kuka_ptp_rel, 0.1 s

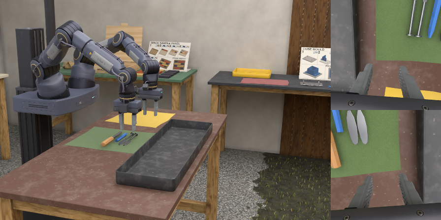R joints 22 50 8 69 -29 58 -91, 570 -378 107, 1 1 -100, 100 -2 1, 44. L joints -27 81 10 40 -28 73 -49, 581 -123 110, 0 0 -100, -100 1 0, 44. Torso joints 573. Base. Camera 1222 -1916 618, -29 92 -25, 95 30 1

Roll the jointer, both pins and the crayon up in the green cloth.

R: PTP_REL {A1 0.02, A2 -0.12, A3 -0.01, A4 0.12, A5 0.02, A6 -0.01, A7 -0.03}
